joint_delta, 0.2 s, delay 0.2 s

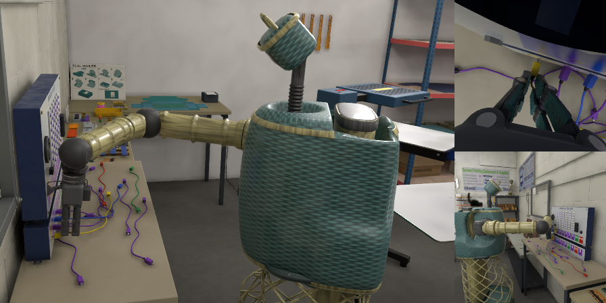R joints 91 6 92 95 -93 -90 64, 654 248 67, 9 4 -100, 41 -91 0, 12. Torso joints 554. Base. Camera 46 1353 694, 14 -95 -30, -99 -16 5

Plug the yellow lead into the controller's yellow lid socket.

R506509496523494510515488 B500500500
